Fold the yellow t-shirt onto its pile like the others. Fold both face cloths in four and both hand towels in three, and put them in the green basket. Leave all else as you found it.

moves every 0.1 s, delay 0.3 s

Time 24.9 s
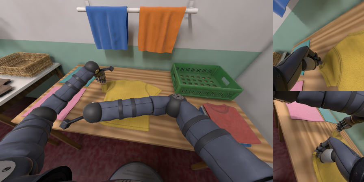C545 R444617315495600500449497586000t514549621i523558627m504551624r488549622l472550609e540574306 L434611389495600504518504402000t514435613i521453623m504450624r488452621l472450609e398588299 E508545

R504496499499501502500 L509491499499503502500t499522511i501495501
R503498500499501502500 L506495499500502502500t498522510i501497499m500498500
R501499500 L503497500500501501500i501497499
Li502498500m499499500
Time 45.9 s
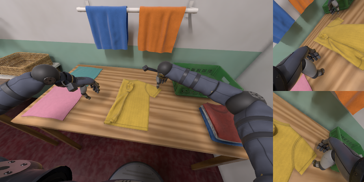C545 R537606375501600503528497596042t515518624i521576625m504576625r488577622l472579609e595564301 L439594338502600503448503415039t515481624i521426626m504426625r487425622l472423609e368567265 E508545

R500501500501501500500 L533506487500502500500
R501502500501502500500 L533507487500502500500
R501502500 L532507487500503500500t500499500i500501500r500501500l500501500
R500502500500501500500 L532508487500503500500
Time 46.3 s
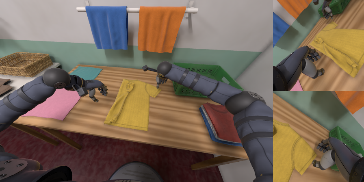C545 R538606375501600503530497595042t515518624i521576625m504576625r488577622l472579609e594564301 L452596333502600503444503417039t515481624i521426626m504426625r487426622l472423609e374578274 E508545

R500503500500502500500t500501500r500499500l500499500 L532508486500503499500
R501503500t500500501 L531508486499503499500
R501503500500501500500 L531509486499503500500i500501500
R501503500500502500500 L531509486500503500500m500501500
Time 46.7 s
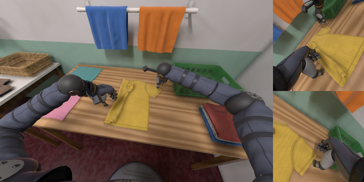C545 R538607375501600504532496594042t515518624i521576625m504576625r488577622l472579609e594565301 L467599327502600503441504419038t515480624i521427626m504426625r487426622l472424609e383587284 E508545

R500504500i500499500 L531509486500503500500
R500504499500501500500 L531510486500503500500
R500504499500502500500 L531510485500503500500
R501504500500502500500 L531510484500503500500
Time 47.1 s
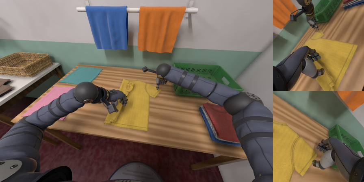C545 R538609375501600504535496594043t515518625i521576625m504576625r488576622l472578609e593566301 L481603321502600502438503422037t515480624i521428626m504427625r487427622l472424609e395594292 E508545

R501505500500502500500 L532510482500503500500
R500506499500502500500 L533511481500503500500
R500508499500502500500 L532513482500503500500
R501510499500502500500 L526516486500503500500
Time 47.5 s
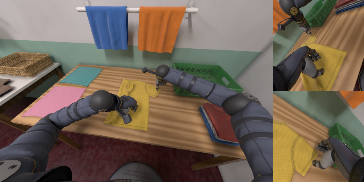C545 R538611375501600504537496593042t515518625i521575625m504576625r488576622l472578609e593567301 L495608315502600502434503425037t515480624i521428626m504427625r487427622l472424609e409601298 E508545

R500512499500502500500 L520518490500502500500
R499514500 L512517495
R500513500 L505513498
R500508500 L501508499
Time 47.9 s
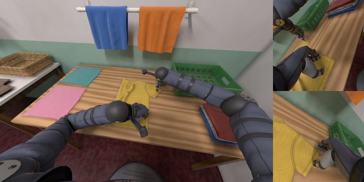C545 R538615375501600503540496591042t515518625i521575625m504576625r488576622l472578609e592569301 L507614308502600502431503428037t515480624i521428626m504427625r487427622l472424609e420607299 E508545

L499504499499501500500
L498502498
hold
R497498501 L497501499
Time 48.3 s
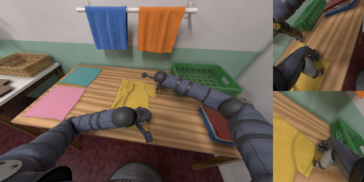C545 R538620375501600503541497591042t515518625i521575625m504576625r488576622l472578609e591571300 L509619308502600502430503428037t515480624i521428626m504427625r487427622l472424609e419608297 E508545

hold
R497499500 L496502499
R497501500 L496503499
R497503500 L497503499
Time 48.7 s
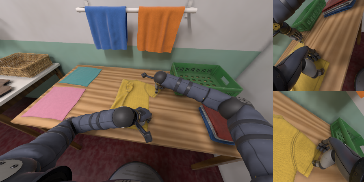C545 R538619375501600503541496591042t515518625i521575625m504576625r488576622l472578609e591571301 L510619307502600502430503429037t515480624i521428626m504427625r487427622l472424609e419608297 E508545

R498503500 L497504499
R498502500t500500499 L497505499
R498503500
Rt500505499i500499500m500499500r500495500l500494500 L496505498t500498500i500502500r500507500l500507500
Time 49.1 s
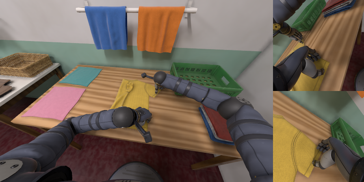C545 R538620375501600504541496591042t515518625i521575625m504576625r488576622l472578609e590572301 L509619308502600502430503429037t515480624i521428626m504427625r487427622l472424609e419608297 E508545

Rt500511499i500497500m500498500 L496506498t500493499i500505499m500502500
Rt501516498i500494499m500497499 L495507498t500498500i500502500m500501500r500504500l500505500
Rt501514498i500494499m500497499r500498500 L495507497t500493499i500504499m500503500r500503500l501503500
R495499500500500499500t501510498i499494499m500496499r500497500l500498500 L495499500500500499500t501490498i500506499m500504499l501503500 B500500500
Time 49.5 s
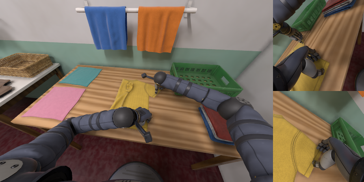C545 R537621375500600503541497591041t515519624i521574625m504575625r488573622l472574609e590572301 L509620308502600503430503429035t515479624i521429626m504427625r487430622l472428610e418608297 E508545

Rt500507499i499495500m500496500r500496500l500497500 Lt501488497i500507498r500503500
Rm500496500r500496500l500497500 Lt501491498i500505499m500504499r500503500l500502500
Rt500504500i500497500m500496500r500497500l501497500 Lt500495499i500504500m500503500r500503500l500503500
Rt500504499i500496499m500496500r500496500l501496500 L496503500t500497500
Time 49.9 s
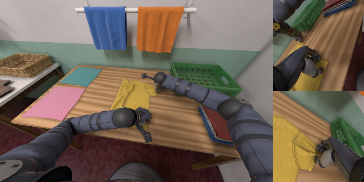C544 R537620375501600503541497591020t517534622i521567624m504571624r488569622l472571609e590572301 L510619309502600504430504429021t516469623i521435624m504431625r487434622l473433609e418608297 E508545

Rt500504499i500496499m500496500l500496500 L496500501500500499500t500497500i500503500m500503500r500502500l500503500 B500500500
Rt500504499i500496500m500497500r500497500l500496500 Lt500501500i500497500m500499500r500491500l500491500
Ri500497500m500498500r500497500 Lr500491500
Rt500502500m500498500l500498500 L496503501499500500500
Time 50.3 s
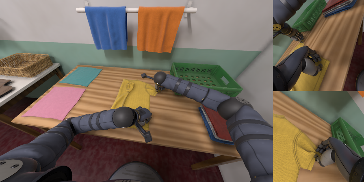C544 R537620375501600503541497591010t517539621i520562624m504566624r488564622l473567609e590572301 L510619309502600504430504429010t516463621i521440624m504435624r487438622l473436609e418608297 E508545

Rt500503500i500497500m500497500r500497500l500498500
Rl500498500
Rt500503499i500497499m500497499r500498500l500497500
Rt500504499i500496499m500497500r500497500l500497500
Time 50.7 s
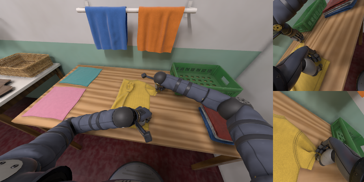C544 R537620375501600503541497591004t517542621i520559624m504563624r488561622l472563609e590572301 L510619309502600504430505429013t516464621i521437624m504434624r487429622l473427609e418608297 E508545

Rt499501500i500498499m500498500 L497501502t499513503i500493501m500496501
Rt499498501i500499500m500500501
Rt499497501r500499500l500499500 Li500494501
Rt499496501i500501500r500499500l500499500
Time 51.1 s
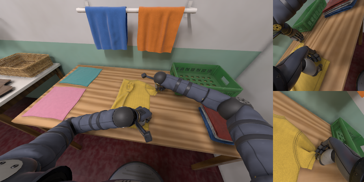C544 R537620375501600504541496591001t517543621i520558624m504560624r488558622l472560609e590572301 L510619309502600504430505429014t516464622i521437624m504433624r487429622l473427609e418608297 E508545

Rt499496502i500501501 L497501501
Rl500499500
Rt500497501i500501501
Rt500499500i501500500r500498500l500498500 L498502502
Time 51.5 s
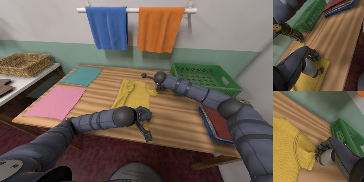C544 R538620375501600504541496591004t516540622i520558624m504560625r488556622l472558609e591572301 L510619309502600504430505429031t515476624i521430625m504430625r487429622l473427609e419608298 E508545

Le498497502
Le493486511
Le490473519
Le489468521
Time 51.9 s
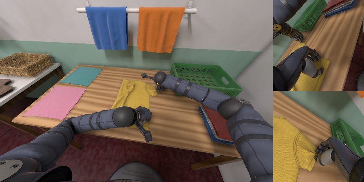C544 R538620375501600503541496591008t515537624i521559625m504560625r488555622l472556609e591572301 L510619309503600504430504429032t515477624i521430625m504430625r487429622l473427609e419608298 E508545

Le491466520
Le493466519
Le495466517
Le497465516
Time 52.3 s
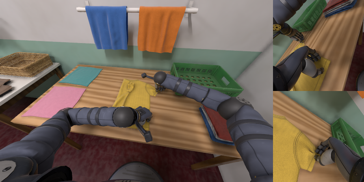C545 R538620375501600503541497591008t515537624i521559625m504560625r488554622l472556609e591572301 L510619309503600504430505429032t515477624i521430625m504430625r487429622l473427609e415595306 E508545

Le498464515
Le500463514
Le502464512
Le504466510
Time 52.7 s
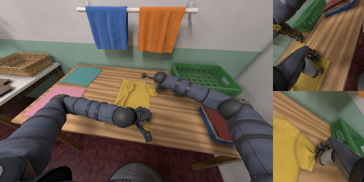C545 R538620375501600503541497591008t515537624i521559625m504560625r488554622l472556609e591572301 L510619309503600504430505429032t515477624i521430625m504430625r487429622l473427609e414579313 E508545

Le503478506
hold
hold
Li500501500l500501500
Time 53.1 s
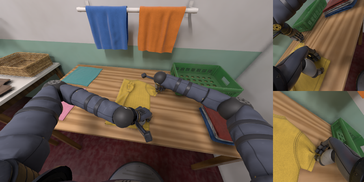C545 R538620375501600503541497591008t515537624i521559625m504560625r488554622l472556609e591572301 L510619309503600504430505429032t515477624i521430625m504430625r487429622l473427609e415565318 E508545

R500502500t500499500r500502500l500502500 L500501500
R500503500t500498500r500504500l500504500 L500503500
R500504500r500505500l500505500 L500504500
R500505500t500497501r500504500l500504500 L500504501
R500505500 L500504501
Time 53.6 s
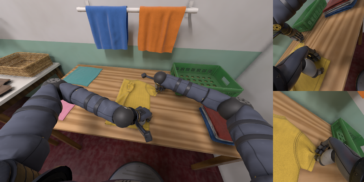C545 R538620375501600503541496591008t515537624i521559625m504560625r488555622l472557609e591572301 L510619309503600504430504429031t515477624i521430625m504430625r487429622l473427609e415566317 E508545

Ri500501500r500499500l500499500 L500505500r500503500l500503500
Rt500503500i499498500m500499500r500495500l500495500 L500504501t500494499i500503499m500502499r500507500l500506500
Rt501507498i499496499m500498500 Lt501489498i500506499m500503499r500506500
Rt501509497i500495498m500497499 Lt502486497i500507499m500504499
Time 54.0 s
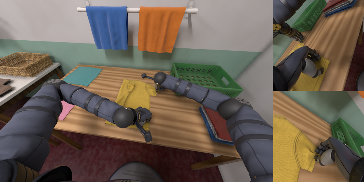C544 R538621376501600504541496591008t515536624i521559625m504560625r488560622l472562609e591572301 L511620309503600504430505429031t515477624i521430625m504430625r487429622l473428609e415566318 E508545

Ri500496499r500498500l500498500
Rt500504499i500498500 Lt501493498i500504499m500503499r500502500l500502500
Ri500497500 Lt500496499i500504499m500503500r500503500l500503500
L500502500t500498500i500503500
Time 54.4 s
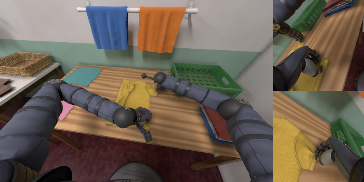C545 R538621376501600504541496591000t515541622i521556624m504557624r488555622l472557609e591572301 L511621309503600504430504429015t516465622i521437624m504433624r487435622l473433610e415566318 E508545

Rt500503499i500498499m500499500 L500502500t500501501i500501500r500502500l500502500
Rt500501500i500499500r500499500l500499500 L500503500500500500500t500503502r500502500l500502500
Rt500499500i499500500 Lt499504502i500499501m500501501r500502500l500502500
Rt500498501m500500501 Lt499505502i500498501m500500501
R501505500i500501500 Lr500502500l500502500
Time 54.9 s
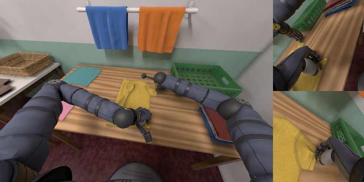C545 R538621376501600504541496591000t515541623i521556625m504557624r488553622l472555609e591572301 L511621309503600504430505429008t516461621i521440624m504436624r487439622l473437609e415567317 E508545

Rt500498501r500501500l500501500 Lm500501501
Rt500496501i501502500m500501500r500503500l501503500 Lt500503501i500500501m500501500
Rt499495502i501501501m500500501r500505500l501505500 L500503500t500499500i500502500m500502500r500501500
Ri500502501m500501501r500502500l500502500 Lt501494498i500505499m500503499l500501500
Rt500501500i500499500m500500501r500498500l500498500 Lt501493498m500504499r500501500
R500505499t501508497i499496498m500498499r500495500l500495500 Li500504499r500501500l500501500
